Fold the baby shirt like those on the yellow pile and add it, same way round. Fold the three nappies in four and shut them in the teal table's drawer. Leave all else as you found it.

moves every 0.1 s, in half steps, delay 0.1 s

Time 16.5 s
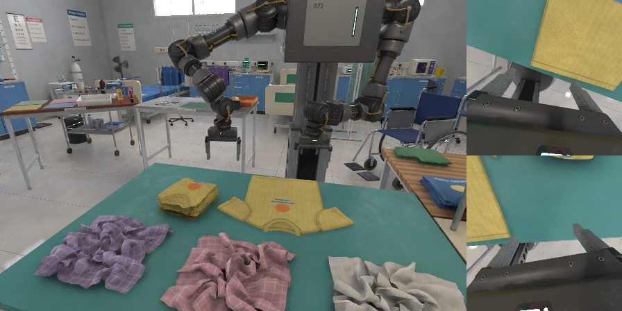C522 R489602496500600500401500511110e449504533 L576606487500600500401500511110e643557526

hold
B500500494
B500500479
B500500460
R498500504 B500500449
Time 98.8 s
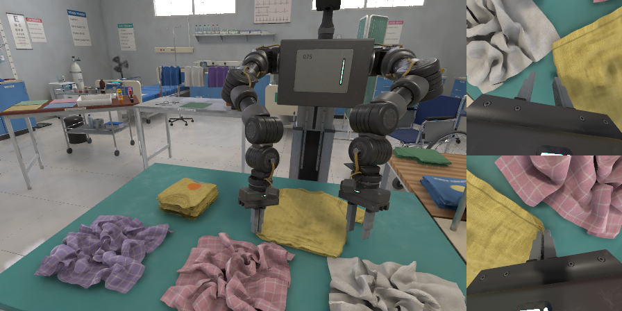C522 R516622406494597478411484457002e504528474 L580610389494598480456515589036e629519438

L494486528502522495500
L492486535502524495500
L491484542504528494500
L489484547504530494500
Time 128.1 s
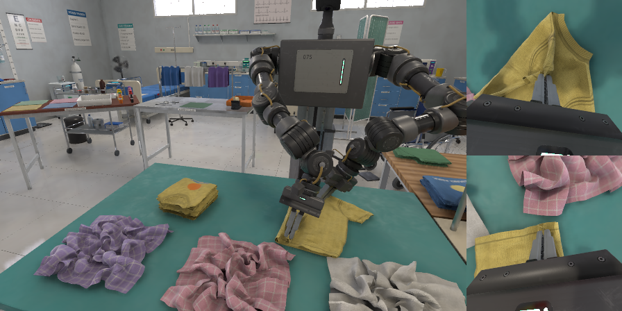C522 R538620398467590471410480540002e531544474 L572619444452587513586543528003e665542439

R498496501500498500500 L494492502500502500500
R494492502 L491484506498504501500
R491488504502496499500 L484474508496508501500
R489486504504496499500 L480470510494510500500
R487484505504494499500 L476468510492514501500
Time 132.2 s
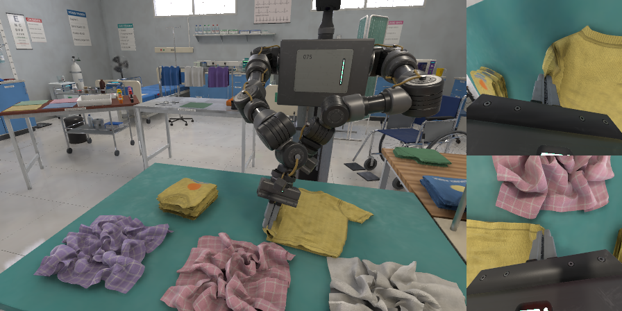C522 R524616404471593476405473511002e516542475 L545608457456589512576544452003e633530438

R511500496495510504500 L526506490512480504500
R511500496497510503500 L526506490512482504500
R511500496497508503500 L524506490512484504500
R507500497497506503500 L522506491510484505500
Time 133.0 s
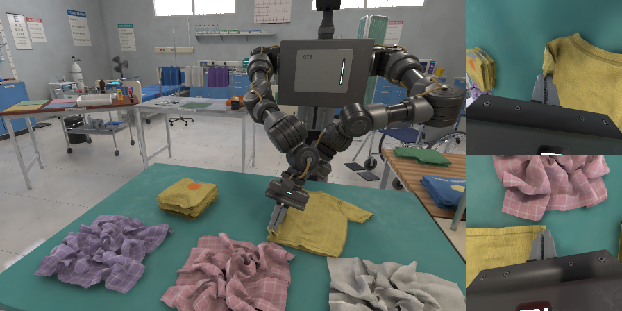C522 R527616402464590475408469523002e523542474 L553610453449585514581552475003e648536437

R500500500
L500498500
hold
hold
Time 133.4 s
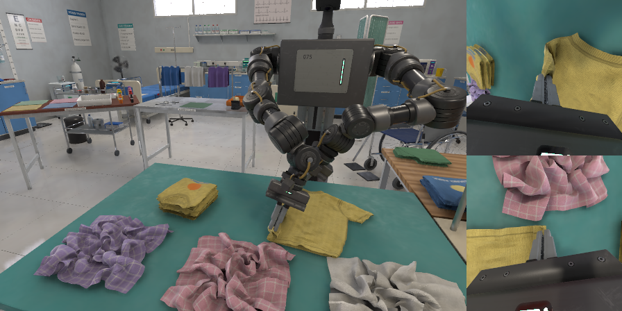C522 R527616402464590475408469524002e523542474 L554610453449585514582553477003e649537437

R503500501 L504502499502498499500
R504500500500502500500 L507502497504496499500
R506502500 L511504496506492500500
R506502498497504499500 L514504492506490500500
R507502497497504499500 L516508492508488499500
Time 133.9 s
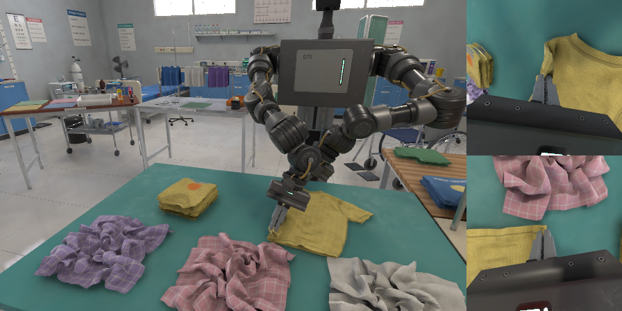C522 R528617402463590475408469525002e524542474 L555610453449585514582553480003e650537437

R507502497497506499500 L518508491508488499500
R509502496 L519508493508486499500
R509502496497504499500 L519508493508486499500
R508502499497504499500 L519508493508486499500e522502500
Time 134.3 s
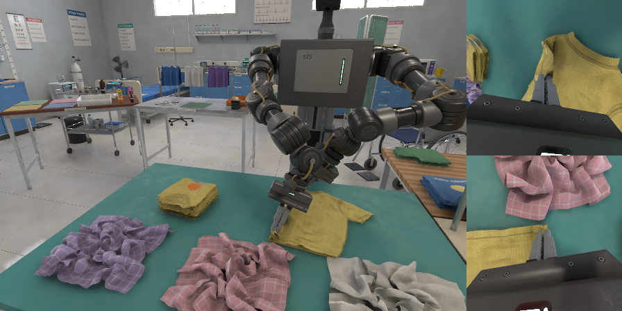C522 R529617401463590475409470528002e526542474 L558612451448584514584554489003e654539437

R508504499497506499500 L517508493508488499500
R506504498 L515508494507488497500
R507504497497504499500 L515510494507488497500
R507504497497504497500 L515510494507488497500
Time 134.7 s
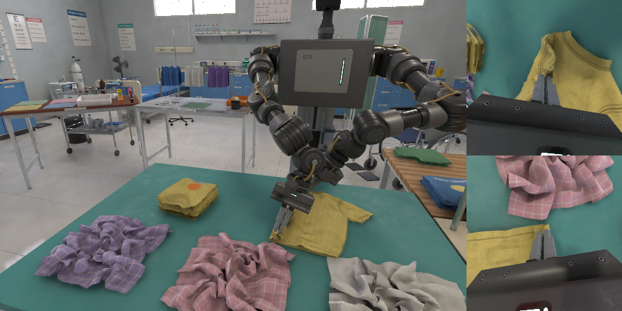C522 R531618401463590475409471531002e527542474 L561613450448584514585553499003e657540437

R507504497496506495500 L515512494507488495500
R506506498496506495500 L513512495507488495500
R506506498496504495500 L513514495507488495500
R506506498496504495500 L515514494507488495500
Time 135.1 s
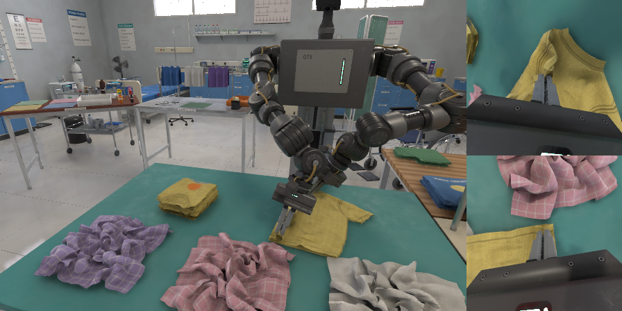C522 R532618400465590474410474534002e527543474 L564615448449585514586551508003e659541438

R506504498496504495500 L515512494506488493500
R506504498 L511510496504490494500
R506504498497502497500 L509508496504490494500
R504504499497502497500 L507508497
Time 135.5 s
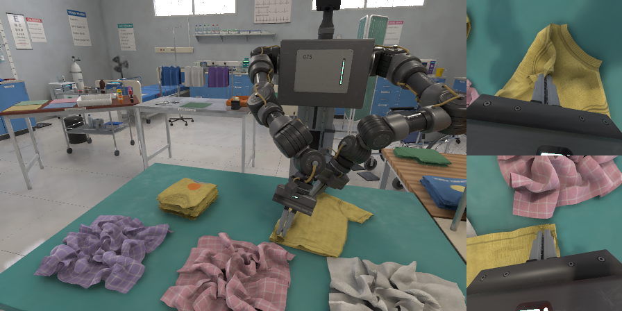C522 R533620400466590473410477536002e527544474 L566618447451586514587547516003e660542438

L506506498503494497500
R500502500499502498500
R500500500
hold
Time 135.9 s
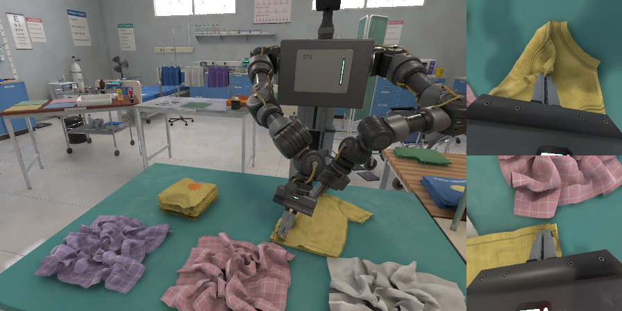C522 R534620400468590472410479538002e526545475 L567619447452587513587545520003e660542438

hold
L502500499
R500500500 L505500496
L507502495
R502502499 L509502494
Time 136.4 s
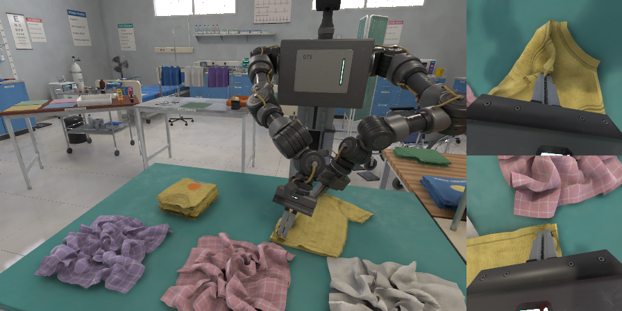C522 R534620400468590472410479538002e526545475 L568619447452587513587545520003e660542438

L509504496
R502502499 L509502496
L507502497
R502502499500500500510 L506500498500500500510
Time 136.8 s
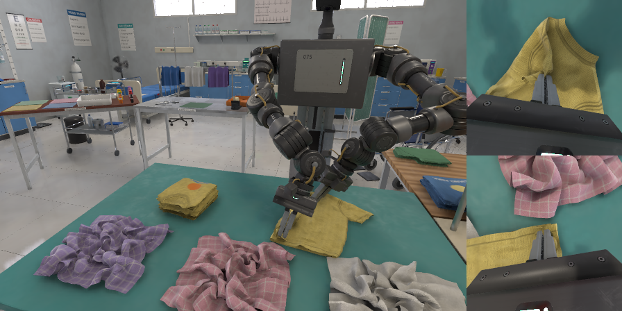C522 R534620400468590472410479538002e527545475 L569620446452587513587545520003e662542439

R502500499500500500506 L506500498500500500506
R502500499500500500508 L504500499500500500515
L504500499
R500498500500500500513 L502500499500500500518
